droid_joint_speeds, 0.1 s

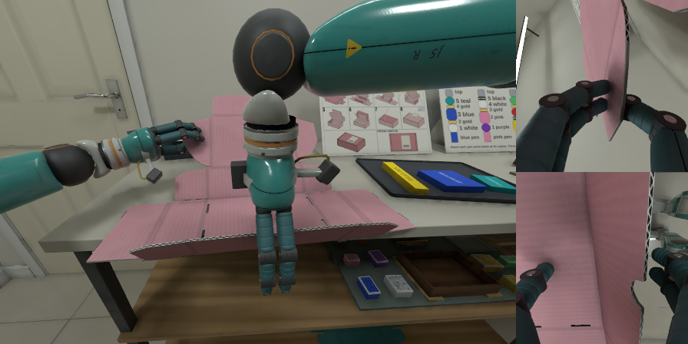R joints 83 34 -75 103 -106 86 80, 405 -16 840, 3 -1 -100, -99 -10 -3, 106, tips 0 -62 146, 12 61 147, -12 61 147. L joints 40 38 -22 74 -38 37 40, 634 145 948, 58 -81 9, 59 34 -73, 0, tips 0 16 144, 12 1 144, -12 1 146. Torso joints 469. Base. Head 0 25. Camera 200 0 1052, 91 0 -42, 0 -100 0

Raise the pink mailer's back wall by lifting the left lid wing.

[-0.08, 0.00, -0.08, -0.04, -0.10, -0.10, -0.19, 0.16, 0.000, 0.000, 0.000, 0.000, 0.000, 0.000, 0.000, 0.000, 0.000, 0.02, -0.01, 0.00, -0.05, 0.00, 0.02, -0.01, 1.00, 0.000, 0.000, 0.000, 0.000, 0.000, 0.000, 0.000, 0.000, 0.000, -0.001, 0.000, 0.000, 0.00, 0.00, 0.00]
